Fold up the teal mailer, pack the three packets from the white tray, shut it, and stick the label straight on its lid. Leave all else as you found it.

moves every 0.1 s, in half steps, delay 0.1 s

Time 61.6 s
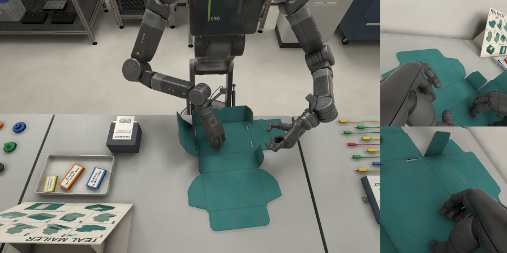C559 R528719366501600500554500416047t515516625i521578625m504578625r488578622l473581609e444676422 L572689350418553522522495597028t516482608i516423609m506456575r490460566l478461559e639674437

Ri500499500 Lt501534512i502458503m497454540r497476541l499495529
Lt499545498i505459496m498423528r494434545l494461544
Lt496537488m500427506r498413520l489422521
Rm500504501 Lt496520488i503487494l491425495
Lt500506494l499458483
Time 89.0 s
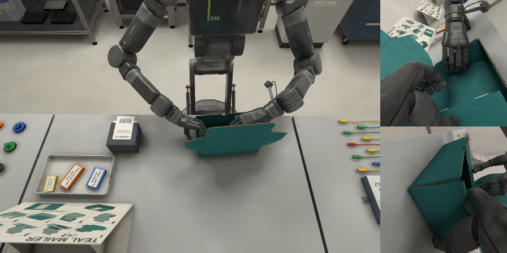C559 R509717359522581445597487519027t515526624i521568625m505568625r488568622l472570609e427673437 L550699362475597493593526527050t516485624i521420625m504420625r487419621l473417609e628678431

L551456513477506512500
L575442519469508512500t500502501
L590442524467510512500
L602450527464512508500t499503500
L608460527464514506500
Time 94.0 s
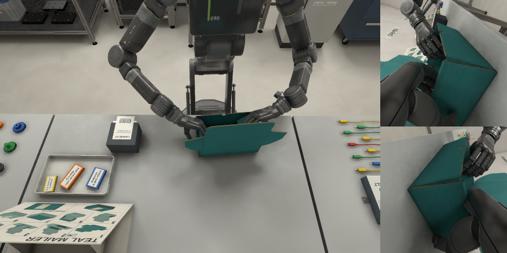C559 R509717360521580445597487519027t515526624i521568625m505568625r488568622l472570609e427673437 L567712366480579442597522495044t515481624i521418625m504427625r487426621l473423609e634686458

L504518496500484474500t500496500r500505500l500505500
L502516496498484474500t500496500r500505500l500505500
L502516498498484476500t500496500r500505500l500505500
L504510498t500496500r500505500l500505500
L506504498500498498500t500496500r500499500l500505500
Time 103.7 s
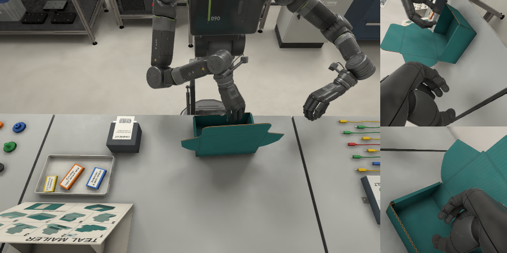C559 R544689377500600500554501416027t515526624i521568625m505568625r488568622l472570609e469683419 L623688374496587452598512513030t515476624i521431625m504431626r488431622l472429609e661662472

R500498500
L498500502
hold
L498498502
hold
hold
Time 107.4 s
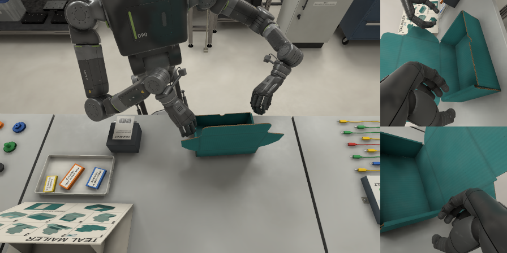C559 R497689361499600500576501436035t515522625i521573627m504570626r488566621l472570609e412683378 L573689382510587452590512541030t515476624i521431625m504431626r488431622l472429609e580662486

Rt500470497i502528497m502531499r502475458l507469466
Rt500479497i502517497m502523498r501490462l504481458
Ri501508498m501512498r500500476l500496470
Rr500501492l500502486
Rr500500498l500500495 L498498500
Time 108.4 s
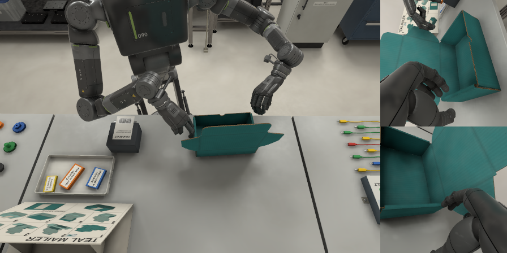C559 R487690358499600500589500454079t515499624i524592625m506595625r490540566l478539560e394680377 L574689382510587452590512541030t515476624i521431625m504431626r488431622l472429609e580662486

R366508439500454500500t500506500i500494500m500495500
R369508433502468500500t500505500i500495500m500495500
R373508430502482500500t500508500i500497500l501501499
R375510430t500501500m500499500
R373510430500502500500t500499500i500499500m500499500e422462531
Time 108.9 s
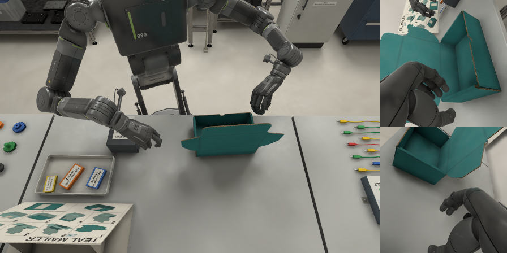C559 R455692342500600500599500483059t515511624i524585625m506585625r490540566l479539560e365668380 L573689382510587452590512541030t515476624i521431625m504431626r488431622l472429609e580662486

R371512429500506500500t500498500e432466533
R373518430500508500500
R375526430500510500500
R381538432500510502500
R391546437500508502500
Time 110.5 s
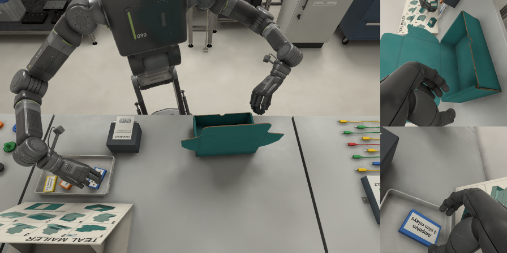C559 R407706315500600500596500474060t515509624i524584625m506585625r490541566l479539559e351660388 L573688382510587452590512541030t515476624i521431625m504431626r488431622l472429609e580662486

hold
R500498502
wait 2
R502512504
R503530508502498500500
R505542510
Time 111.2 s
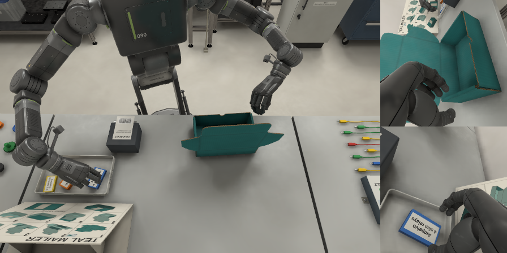C559 R407707315500600500596500474060t515509624i524584625m506585625r490541566l479539559e351661389 L573688382510587452590512541030t515476624i521431625m504431626r488431622l472429609e580662486

R502542506
R502540504
R500538502
R500528502
hold
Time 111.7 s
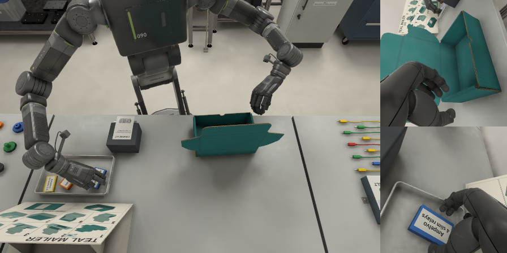C559 R407717317500600501597500475060t515509624i524584625m506585625r490541566l479539559e353665390 L573689382510587452590512541030t515476624i521431625m504431626r488431622l472429609e580662486

hold
hold
Rt500504500i500496500m500496500
Rt500505500i500495500m500495500
Rt500505500i500495500m500495500
Rt500504500i500495500m500495500
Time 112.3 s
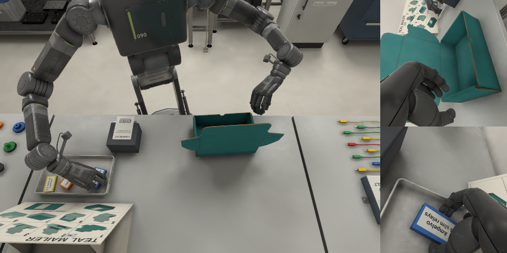C559 R407718317500600500597500474052t515513624i524580625m506581625r490541566l479539559e353665390 L573689382510587452590512541030t515476624i521431625m504431626r488431622l472429609e580662486

Rt500504500i500495500m500495500
Rt500499500i500495500m500495500
Rt500502500i500499500m500499500
Rt501511499i500497499m500497499r500500498l500500499
Rt502520497i499494499m500494498r500500497l500500497
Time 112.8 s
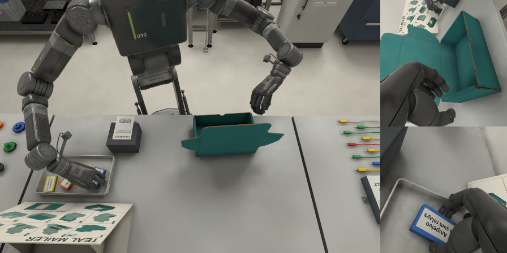C559 R407718317500600500597500474048t515513624i524576626m506576626r490541566l479539559e353665390 L573689382510587452590512541030t515476624i521431625m504431626r488431622l472429609e580662486

Rt502521496i499491498m500491497r500500497
Rt501521496i499488498m500489497r500500497l501500498
R500498500r500500497l501501498
R500472500r500500497l501501498
R500434500r500500497l500500498
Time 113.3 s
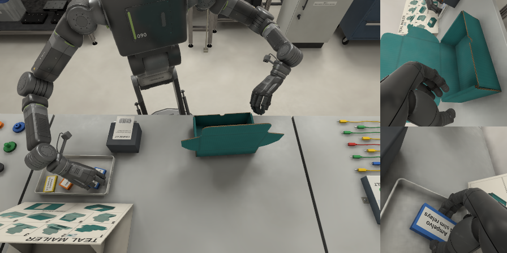C559 R407717317500600501597500475044t515517624i524576625m507576625r490540561l479540555e353665390 L573689382510587452590512541030t515476624i521431625m504431626r488431622l472429609e580662486

R506406504r500501497l500500498
R517400511
R544418527r500501498l500501498
R573442543
R600468559
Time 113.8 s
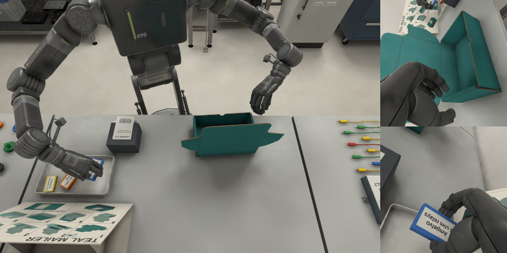C559 R415697322500600500597500474044t515517624i524576625m507576625r490541557l479541552e349658388 L573688382510587452590512541030t515476624i521431625m504431626r488431622l472429609e580662486

R619478570r499501499l500501499
R625486576500500500500
R630488577
R630488577
R630488577
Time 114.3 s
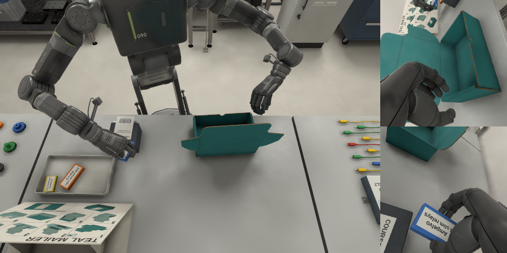C559 R446693340499600500597501474044t515517624i524576625m507576625r490542556l478542551e360667383 L573689382510587452590512541030t515476624i521431625m504431626r488431622l472429609e580662486

R630488577
R629488575
R629490569e621546476
R632492561
R636496547
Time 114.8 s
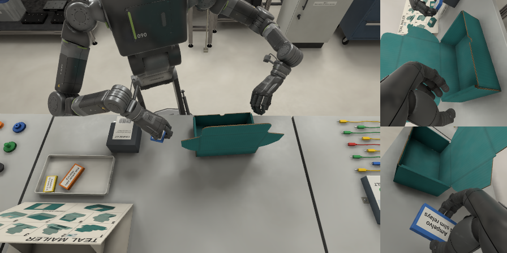C559 R478691358499600500597501474044t515517624i524576625m507576625r490542556l478542551e387678376 L573689382510587452590512541030t515476624i521431625m504431626r488431622l472429609e580662486

R637502533
R638506519
R637508511498502498500
R623508504
R602508501
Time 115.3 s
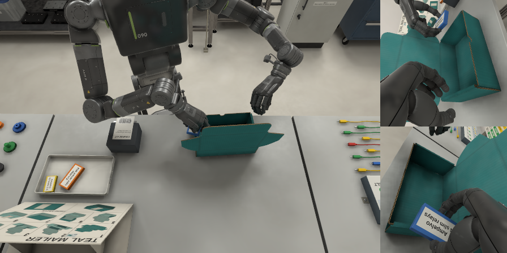C559 R513692363499600500596501474044t515517624i524576625m507576625r490542556l478542551e419678374 L574689382510587453590512541030t515476624i521431625m504431626r488431622l472429609e580662486

R564506500
hold
hold
hold
hold
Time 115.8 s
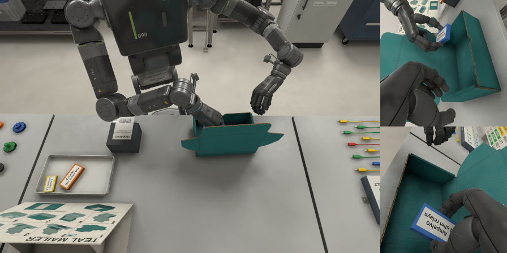C559 R521693363500600499596500473044t515517624i524576625m507576625r490542556l478542551e426677375 L573689382510587452590512541030t515476624i521431625m504431626r488431622l472429609e580662486

hold
R500530494
R499560490t503521496m499490498r500501499
R497578490
R498578494
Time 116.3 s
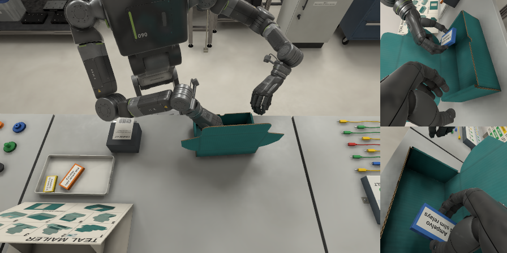C559 R521703362500600500596500473044t516517624i524576625m506576625r490543556l478542551e424680377 L574689382510587452590512541030t515476624i521431625m504431626r488431622l472429609e580662486

R498574496
R498566498
R498550500500500500500
R498536502
R498518500t500521496
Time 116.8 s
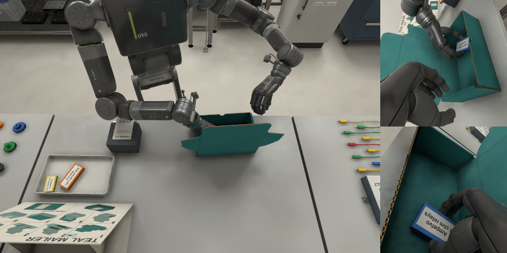C559 R521718361499600500596500474044t516517624i524576625m506576625r490543556l478542551e422683381 L573689382510587452590512541030t515476624i521431625m504431626r488431622l472429609e580662486

hold
hold
hold
R498498500
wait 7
Rt500515497i499493499m500493498
Rt500504500i500498500m500498500
Rt500499500i500501500m500501500
Rt500499500i500501500m500501500
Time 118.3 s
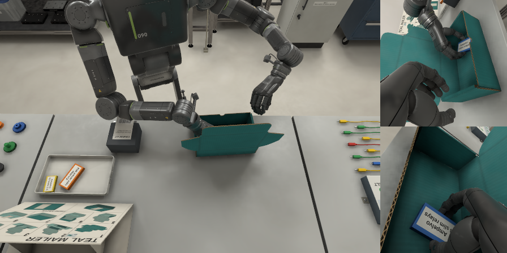C559 R521719361500600500596500473049t516514624i524578625m506578626r490543556l478542551e422684381 L573689382510587452590512541030t515476624i521431625m504431626r488431622l472429609e580662486

Rt500499500i500502500m500502500
Rt500498500i500502500m500502500
Rt500494500i500506500m500507500r500499502l500499501
Rt500496500m500506500r500498504l501498503
Rm500504500r500499503l501498506
Rt499500500r500499506l500500504
R498490500l500499502
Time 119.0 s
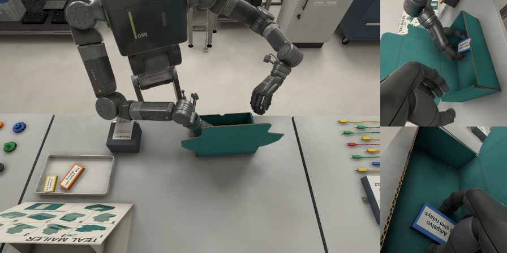C559 R521719361500600500596500473059t516510624i524584625m506584626r490541561l478540556e422684381 L573689382510587452590512541030t515476624i521431625m504431626r488431622l472429609e580662486

R498460500r500500504l500500502
R498426500r500500502
R498398502r500500502
R496390506l501500501
R488398507
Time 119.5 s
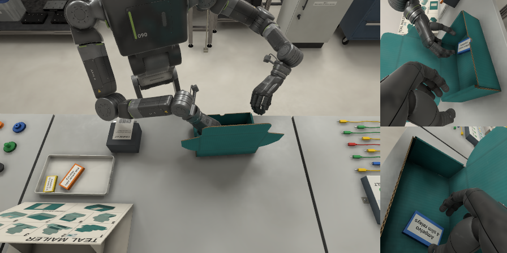C559 R521701361500600499596500473059t515510624i524584625m506584626r490541565l478540558e425679377 L573689382510587452590512541030t515476624i521431625m504431626r488431622l472429609e580662486

R476418508500496500500l500500501
R450446503500492500500l500499501
R420472497502488502500
R387492492502484502500
R367496485500482500500
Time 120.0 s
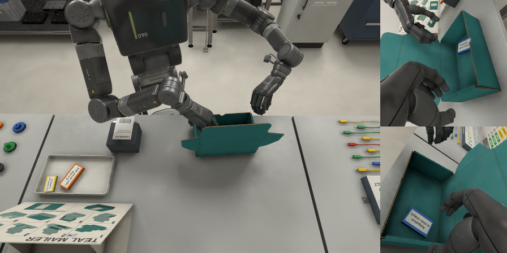C559 R507689362500600500598500481059t515510624i524584625m506584626r490541566l478539559e414677372 L574689382510587452590512541030t515476624i521431625m504431626r488431622l472429609e580662486

R356500480500484500500
R356498474502488500500
R358500470502492500500
R357502464
R359504458
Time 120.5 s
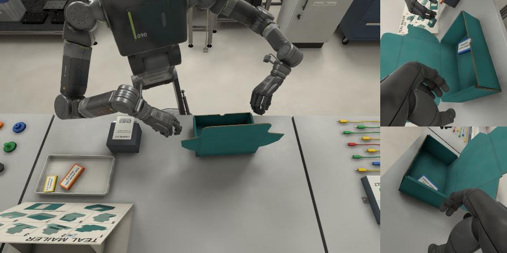C559 R472689355501600500599499490059t515510624i524584625m506584626r490541566l478539559e381674376 L573689382510587452590512541030t515476624i521431625m504431626r488431622l472429609e580662486

R361504453500504502500
R362506449500508502500
R364508447500510502500e399454549
R366512445502512500500
R368514445500514500500
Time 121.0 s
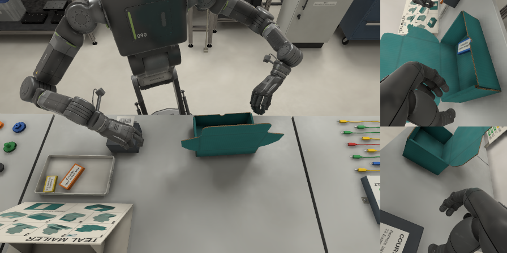C559 R438691342500600500599500483059t515510624i524584625m506584626r490541566l478539559e353663387 L573689382510587452590512541030t515476624i521431625m504431626r488431622l472429609e580662486

R366516445500516500500
R368522447500518502500
R368528447500518502500
R370532449500518502500e468472536
R372540449500518502500
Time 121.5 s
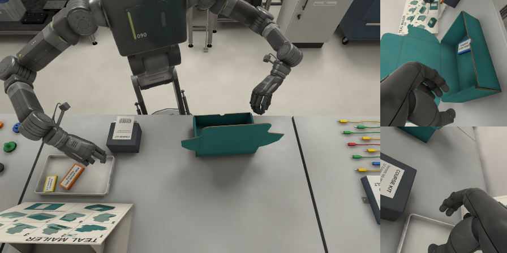C559 R405697329500600500595500469059t515510624i524584625m506584626r490541566l478539559e339651398 L573688382510587452590512541030t515476624i521431625m504431626r488431622l472429609e580662486

R380544452500518500500
R401542461500514500500
R426534471500510502500
R461520485500506502500
hold
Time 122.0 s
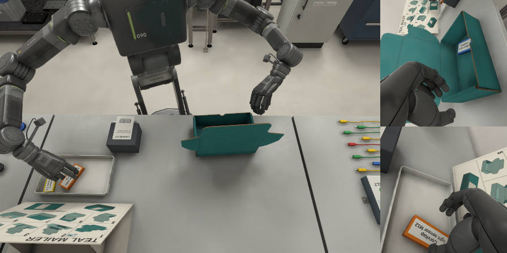C559 R383706320500600500591500459059t515510624i524584625m506584626r490541566l478539559e339652401 L573688382510587452590512541030t515476624i521431625m504431626r488431622l472429609e580662486

hold
hold
hold
R500518498
R500536498
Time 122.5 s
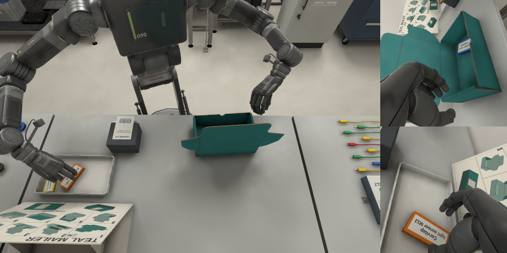C559 R383707320500600500591500458059t515510624i524584625m506584626r490541566l478539559e339653401 L573688382510587452590512541030t515476624i521431625m504431626r488431622l472429609e580662486

R502544498
R502540500
R500538500
R500534500
R500522500
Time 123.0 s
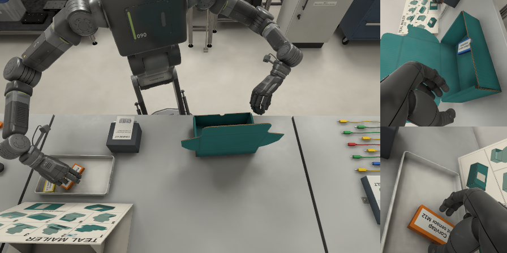C559 R383717320500600500591500459059t515510624i524584625m506584626r490541566l478539559e342658401 L573688382510587452590512541030t515476624i521431625m504431626r488431622l472429609e580662486

hold
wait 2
Rt500505500i500495500m500495500
hold
Ri500495500m500495500
Rt500504500i500495500m500495500
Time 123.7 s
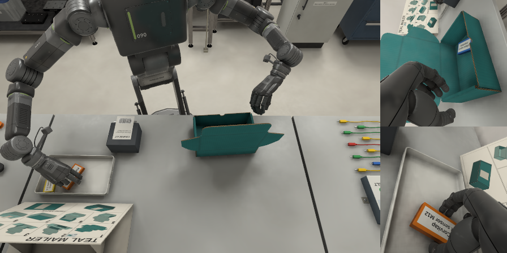C559 R383718320500600500591500458051t515514625i524579625m506580626r490541566l478539559e342659401 L573688382510587452590512541030t515476624i521431625m504431626r488431622l472429609e580662486

Rt500504500i500495500m500495500
Rt500504500i500495500m500494500
Rt500504500i500495500m500494500
Rt500501500i500499500m500499500
Rt501509498i500497499m500497498r500500499l501500499
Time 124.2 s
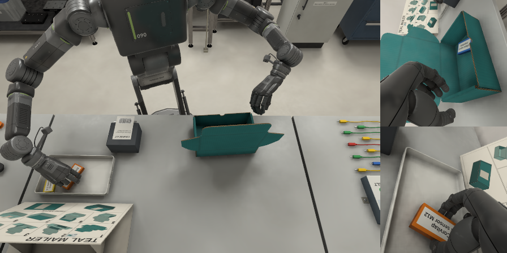C559 R383718320500600500591500458042t515516625i524573626m506573626r490541566l478539559e342659401 L573688382510587452590512541030t515476624i521431625m504431626r488431622l472429609e580662486

Rt501517497i499494499m500494498r500500497l501500497
Rt501521495i499491498m500491497
Rt501519496r500500497l501500497
Rt501520496i499489498m499489497r500500497
Rl501501498
Rr500500497l500500498
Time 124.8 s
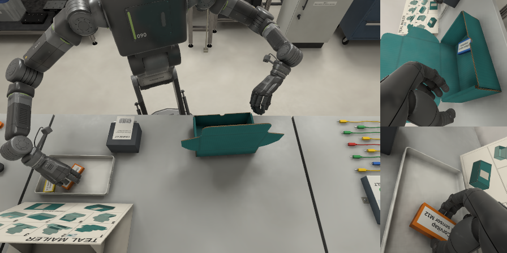C559 R383718320500600500591500458039t515519624i524573625m506573625r490540561l479540555e342659401 L573688382510587452590512541030t515476624i521431625m504431626r488431622l472429609e580662486

hold
Rr500501497l500500498
R502492500
R502462500
R502426500r500501498l500501499
R508404503
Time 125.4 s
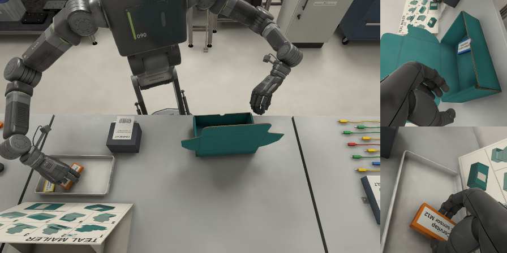C559 R383712320500600500591500458039t515519624i524573625m506573625r490541557l479540552e340656401 L573688382510587452590512541030t515476624i521431625m504431626r488431622l472429609e580662486

R523404510
R552426523r499502499l500501499
R583448534e490474499
R609472547
R626484554500502500500
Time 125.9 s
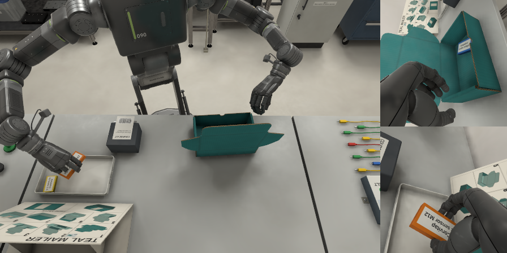C559 R397695326499600500591501458039t515519624i524573625m506573625r490543556l478541551e337647400 L573688382510587452590512541030t515476624i521431625m504431626r488431622l472429609e580662486

R636490557
R636488557
R636490559
R636490559
R634490557500502498500
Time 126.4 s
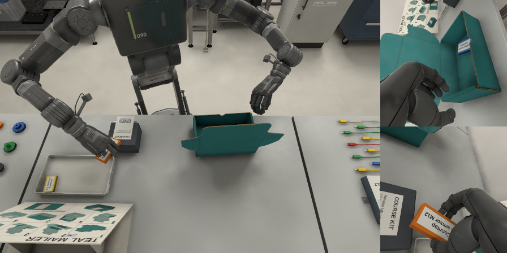C559 R431693341499600500591501458039t515519624i524573625m506573625r490543556l478541551e346659393 L573688382510587452590512541030t515476624i521431625m504431626r488431622l472429609e580662486

R636488557e599582455
R636490557
R636490557
R634490555
R634490553500502500500
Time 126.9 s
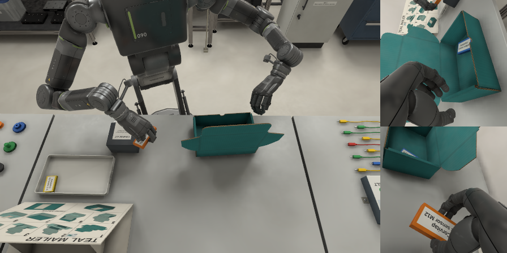C559 R465691355500600500590500457039t515519624i524573625m506573625r490543556l478541551e375676382 L573689382510587453590512541030t515476624i521431625m504431626r488431622l472429609e580662486

R635494545
R635496537
R636500527
R635502517500502498500
R635504509
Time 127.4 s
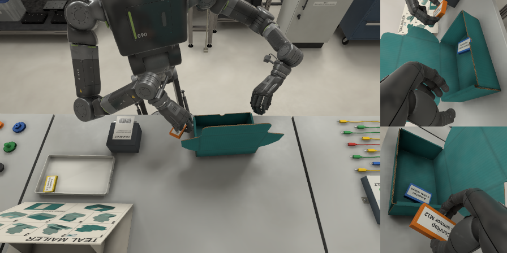C559 R499691364499600500590501456039t515519624i524573625m506573625r490543556l478541551e410681377 L574689382510587453590512541030t515476624i521431625m504431626r488431622l472429609e580662486

R635504505
R633504503
R633506503500502498500e608454491
R635506503e598424469
R632506499e596404463
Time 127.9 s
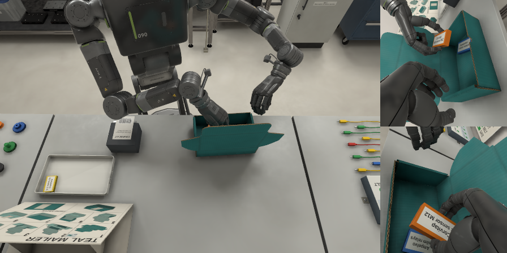C559 R534693365499600500589501455039t515519624i524573625m506573625r490543556l478541551e438671374 L574689382510587452590512541030t515476624i521431625m504431626r488431622l472429609e580662486

R612504498e585410478
R588502498500502498500e572426493
R550500499e544456501
Re516482501
R498498498
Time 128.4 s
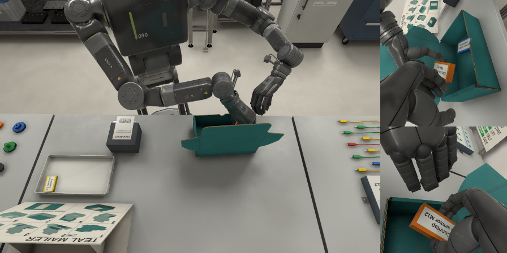C559 R553694365498600500589501454039t515519624i524573625m506573625r490543556l478541551e453656372 L574689382510587452590512541030t515476624i521431625m504431626r488431622l472429609e580662486

hold
R498498500500500498500
R498516500e500500500
R498544496e498496494
R495568492e495492492
